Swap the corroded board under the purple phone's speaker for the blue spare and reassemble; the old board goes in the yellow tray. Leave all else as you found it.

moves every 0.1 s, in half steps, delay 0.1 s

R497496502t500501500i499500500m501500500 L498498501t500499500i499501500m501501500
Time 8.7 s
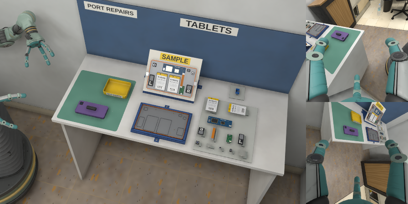C553 R350800471570561538564471429142t500418647i571541647m429541647e294797389 L350835573538552423417483447142t500582647i571459647m429459647e278852633

R499500505497496499500t500509500i492496500m508496500 L497498499498500501500t500491500i492505500m508505500
R499504510494492501500t500512500i490494500m510494500 L497496495498498504500t500488500i490506500m510506500
R501510518489484502500t500511500i491494500m509494500 L496496489495498508500t500489500i490505500m510505500
R502516527485478502500t500508499i491495499m509495499 L495496484495496510500t500492500i490505500m510505500
R502520534481472500500t500506500i491495500m509495500 L495498480494496513500t500494500i490505500m510505500
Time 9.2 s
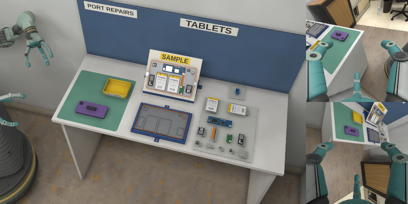C553 R350801473567563540568469433122t500431647i560535647m440535647e297797390 L350835572537552423418480447122t500569647i560465647m440465647e279852632

R500524539477466500500t500505500i491495500m509495500 L493498476493494516500t500495500i492505500m508505500
R501526541475464501500t500506500i490494500m510494500 L492498472493494519500t500495500i497502500m503502500
R501528544475462501500t500507500i490494500m510494500 L492498472491494520500t500495500
R501528544475462501500t500508500i490494500m510494500 L492498472491494520500t500489501i481511499m519511499
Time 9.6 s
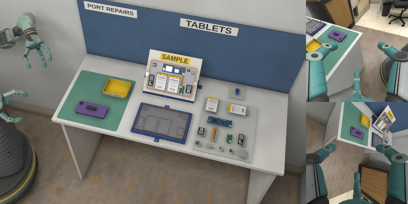C553 R351805479559568543579462452099t500438647i548528647m452528647e304798394 L349835568535552422422471445105t500562647i552470647m448470647e281852629

R498528543476460498500t500508500i490494500m510494500 L492498472491494520500t500500499i499501500m501501500
R497528542476460498500t500508500i490494500m510494500 L492500472492494521500t500494500i491505500m509505500
R496528540476460498500t500508500i490494500m510494500 L492500472492494521500t500502500i508495500m492495500
R496528540476460498500t500508500i490494500m510494500 L492502472492494521500t500501500
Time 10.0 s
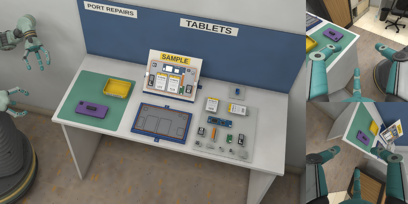C553 R351811486549574545587457476075t500448647i537521647m463521647e311799399 L348835563532552421428459444089t500556647i544475647m456475647e283853627

R496528540476458498500t500511500i495497500m505497500 L492502472491492520500e514510473
R495526538477458497500t500512500i496498500m504498500 L492502472493492519500e511512472
R494526536478458499500t500512500 L492502472493494519500e513512471
R493526535477460497500t500506499i489494497m511494497 L492504472494494520500
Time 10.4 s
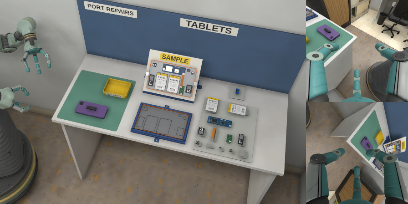C553 R350816492539580545589454503055t500462647i529517647m471517647e318801404 L347836558529552419435448444100t500558647i550471647m450471647e284855622

R493528535477460497500t500520492i472484486m528484486 L492504472494494520500
R492528533477458497500t500508498i492495497m508495497 L492506472492494521500
R492528533480458498500t500498502i510505503m490505503 L492506472494494520500
R492528528480458498500i517510507m483510507 L494506471494494520500
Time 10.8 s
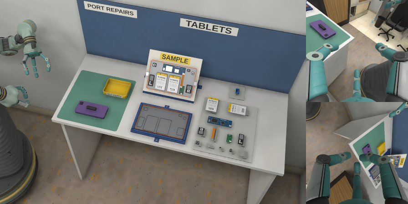C553 R349821497530585543584455530020t500476643i513507641m487507641e324802410 L347837553525552418444439444100t500558647i550471647m450471647e286857619

R492528528480458498500 L494506471494494520500
R492526526479458496500 L492508472494494520500
R491526524479458496500 L492510472494494520500
R490528522479458496500 L492510472494494520500
